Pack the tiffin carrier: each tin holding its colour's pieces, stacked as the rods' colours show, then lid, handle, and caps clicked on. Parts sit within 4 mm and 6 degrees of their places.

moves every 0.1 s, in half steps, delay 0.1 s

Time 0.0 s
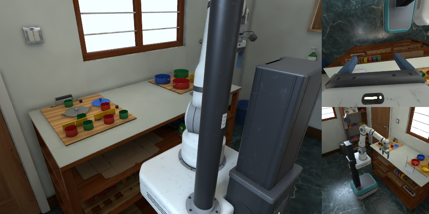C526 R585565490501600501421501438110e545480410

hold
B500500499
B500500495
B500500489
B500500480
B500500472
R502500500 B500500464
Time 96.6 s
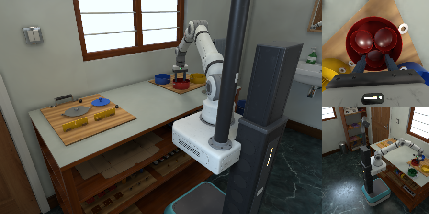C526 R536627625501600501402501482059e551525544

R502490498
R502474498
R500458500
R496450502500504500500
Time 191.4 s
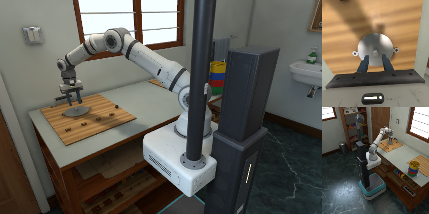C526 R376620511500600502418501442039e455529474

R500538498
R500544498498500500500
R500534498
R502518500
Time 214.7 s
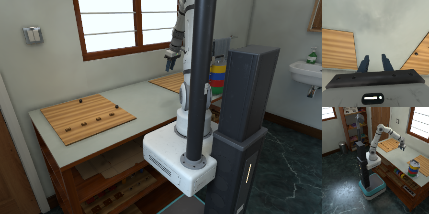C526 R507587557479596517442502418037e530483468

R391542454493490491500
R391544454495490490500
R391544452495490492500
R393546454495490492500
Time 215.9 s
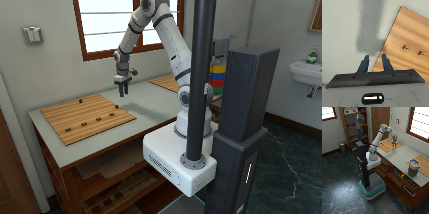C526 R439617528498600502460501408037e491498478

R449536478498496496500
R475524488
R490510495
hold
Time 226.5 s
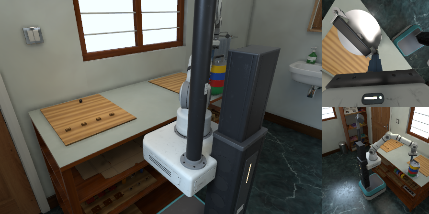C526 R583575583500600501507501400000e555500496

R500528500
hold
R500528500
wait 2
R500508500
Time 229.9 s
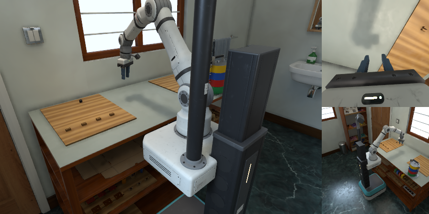C526 R439598559489599505460501408037e498500488

R379534481502512504500
R381534481502512504500
R381536481502510504500
R381538481502510502500
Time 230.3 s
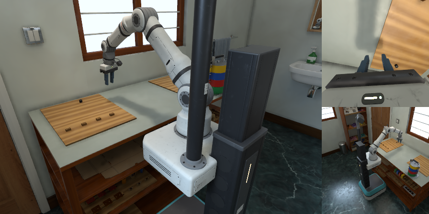C526 R414605555488599507452501412037e483510490

R381538481502512502500
R381540481502512504500
R383540481502510504500
R391540484502510504500
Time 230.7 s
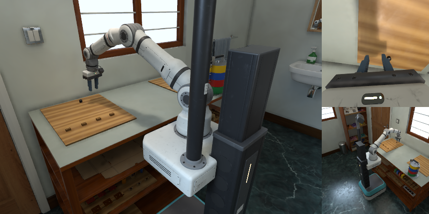C526 R388614551487599509445500417037e468526491

R405540485502510504500
R431534489502506502500
R456526493502504502500
R480514499
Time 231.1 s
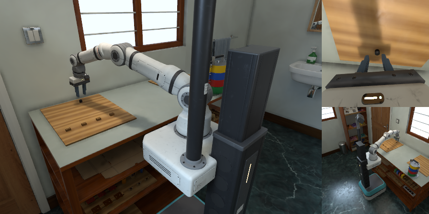C526 R370622547486598511440501420037e454550490

R494504500
hold
hold
R500520502
R500538502
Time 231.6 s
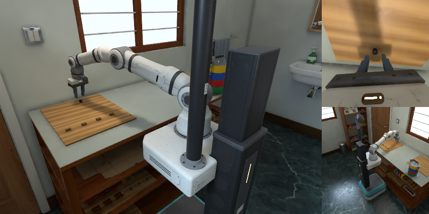C526 R369623547485598512439500420037e454551490

R500544502
R500532500
R502518498
hold
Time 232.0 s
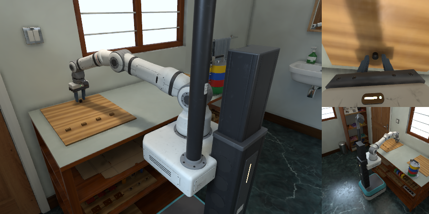C526 R369631548485598511439500420037e453555491

R500500500
R500498500500500500473
R500500500
hold
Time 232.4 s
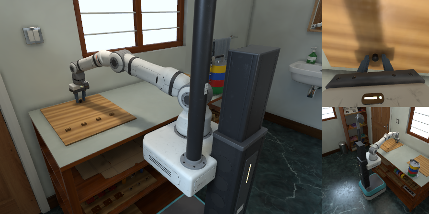C526 R369631548485598511439500420035e453555491

hold
hold
hold
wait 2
R516486503500502500500
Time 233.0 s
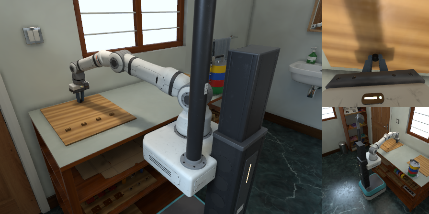C526 R369631548485598511439500420018e453555491

R535474509500506500500
R565460515500512500500
R587456520500514500500
R604452526500518500500
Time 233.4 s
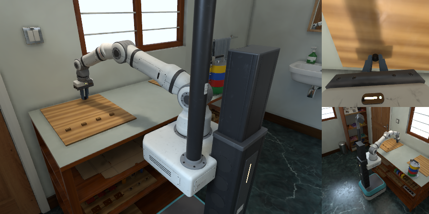C526 R378626550486598512435500424018e457544491

R612452526500520500500
R616452527500520498500
R618454527500520498500
R618456529498520498500
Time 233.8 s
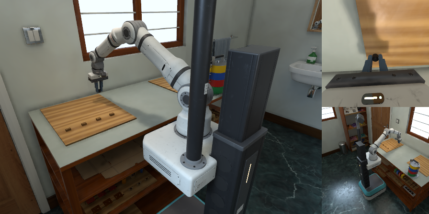C526 R402616556488598515425500434018e471523491

R618458529498520500500
R618458529500520500500
R618458529500520498500
R618458529500522498500
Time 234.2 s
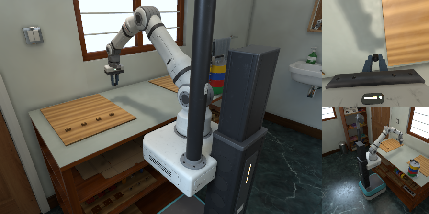C526 R427607562489598516416500446018e486509491

R618460529500522498500
R618460527500520500500
R618460529498520500500
R618462529498520498500
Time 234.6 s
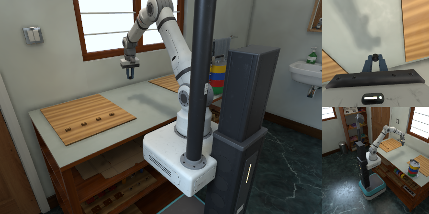C526 R455597569492598517408499461018e503498489

R618462529500520498500
R618462529500520500500
R620462529500522500500
R620466529500522498500
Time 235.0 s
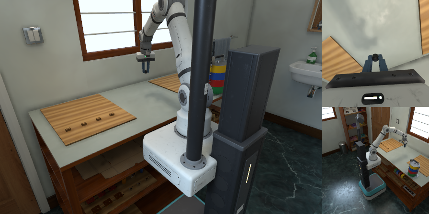C526 R481589575495598518403499475018e515493487

R618466529500520498500
R618464529500520498500
R620466529500520500500
R620466529500522500500
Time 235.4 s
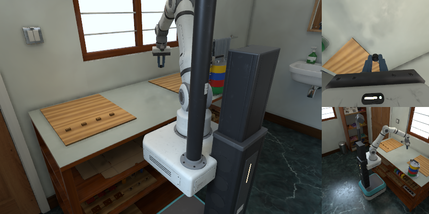C526 R503583581498598518401500488018e522492486

R620466529500522500500
R620468529500520498500
R620470529500520498500
R622472529500522498500
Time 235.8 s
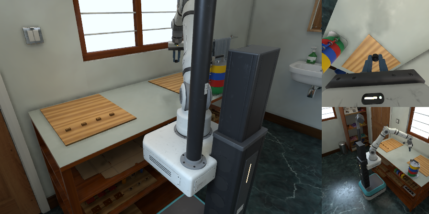C526 R529576587500598518400500503018e531491487

R622472529500522500500
R622472531500520500500
R622474531500520500500
R622476529500522498500
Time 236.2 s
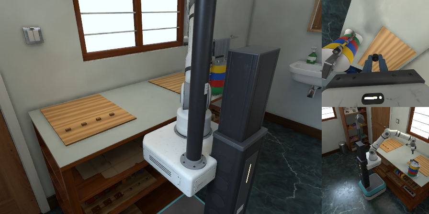C526 R558570594503598517402499521018e543496494

R622478529500522498500
R622480529500520498500
R624484531502520500500
R624488531502522500500
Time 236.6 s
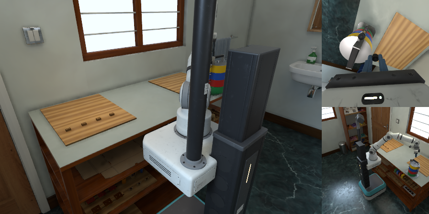C526 R581566600506598517406500534018e551502499

R622494529500522500500
R612506526500520498500
R599518523500516498500
R567526517500512498500
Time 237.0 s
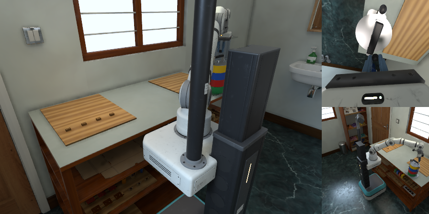C526 R606565605508598516412500548018e564516510

R537532509
R512520503
hold
R500500500
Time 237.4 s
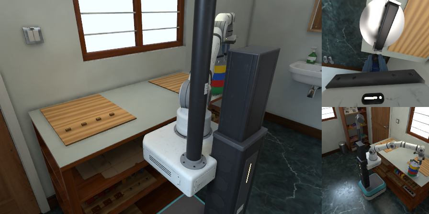C526 R613570607509598516414500551018e570525514

hold
R500502500
R500512500
R500524502
R500530500
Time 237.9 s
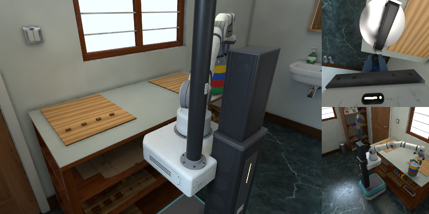C526 R613571607509598516414500551018e570525514

R500528500
R500524500
R500518500
R500510500
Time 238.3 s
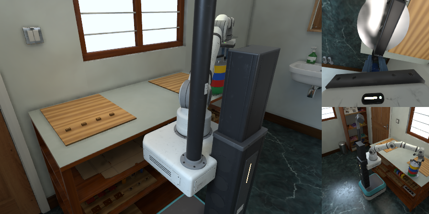C526 R613577607509598516414500551018e570524514

hold
hold
R500502500500502502511
hold
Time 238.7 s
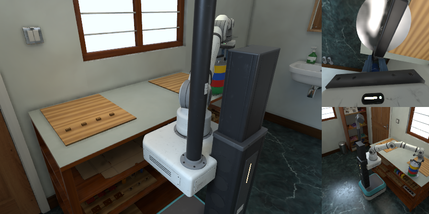C526 R613578607509598516414500551018e569524514

R502502500500500500500
hold
hold
hold
R502492502
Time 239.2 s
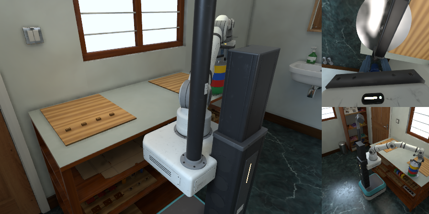C526 R613579608509598516414500551029e570525514

R503476508
R505472508
R504480504
R502488500
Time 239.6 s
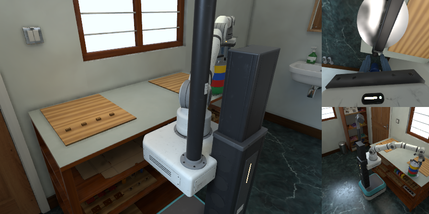C526 R614575609509598516414500551029e570527515

R500494500
hold
hold
R500500500500498500471
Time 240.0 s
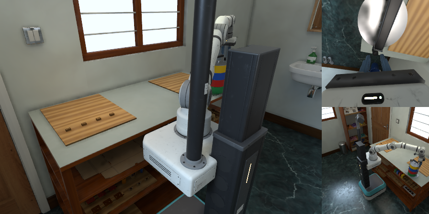C526 R614574609509598516414500551029e571528516

hold
R500500500
hold
hold
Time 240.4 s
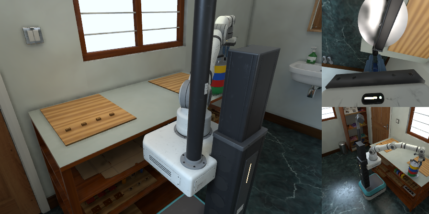C526 R614574609509598516414500551002e571528516

hold
R500502500
R500506500
R500506500
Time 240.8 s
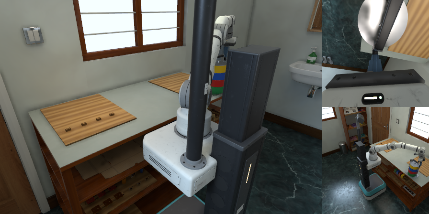C526 R614574609509598516414500551000e571528516

R500506500
hold
hold
R500510500
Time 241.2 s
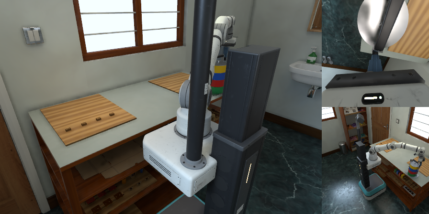C526 R614575609509598516414500551000e571528516

R500516498
R500522500
R500526500
R500528502
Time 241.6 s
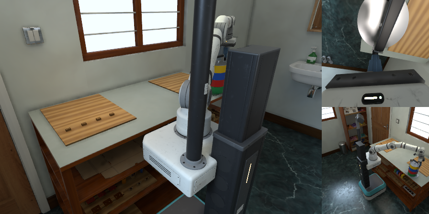C526 R614575609509598517414500551000e570527515

hold
hold
R500508502
R500486500
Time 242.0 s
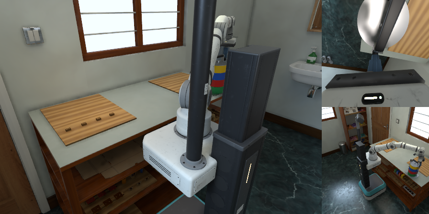C526 R614575609509598516414500551000e570527515

R496454494502492498500
R491422481506480496540
R483418463510462495540
R476434450514448495540
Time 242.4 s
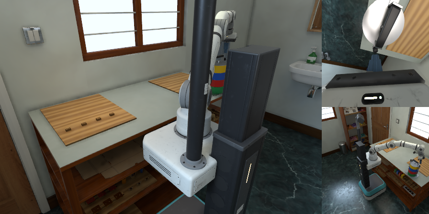C526 R612565606509598519409500542000e570523513

R470448442518442497540
R468458440520440497540
R468472440520438499539
R464480439518436501500
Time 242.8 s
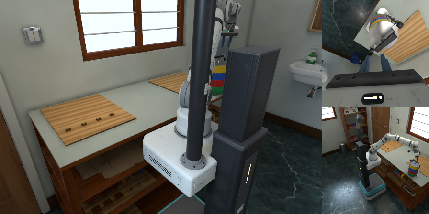C526 R606554594500594535400500500035e564501494

R466488441518442503500
R472496450516448505500
R479506462510462505500
R486512477506476502500
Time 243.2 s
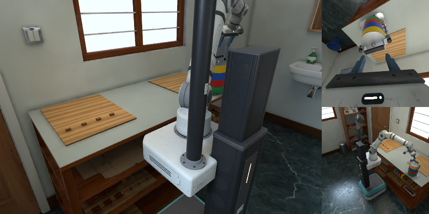C526 R600552582482589542408501461060e561492480

R493510489504488502500
hold
hold
hold
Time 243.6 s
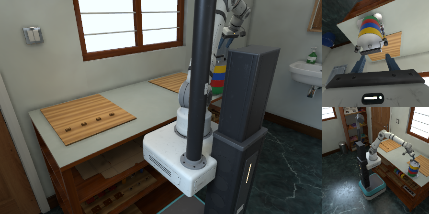C526 R598554580478588543411500454060e561490478

hold
hold
hold
hold
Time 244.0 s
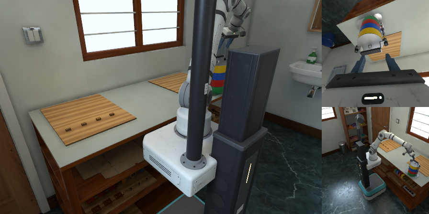C526 R598554580478588543411500454060e562491478

hold
hold
hold
hold
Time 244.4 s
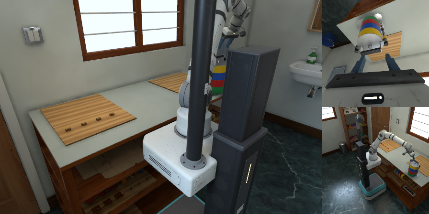C526 R598554580478588543411500454060e562491478

done
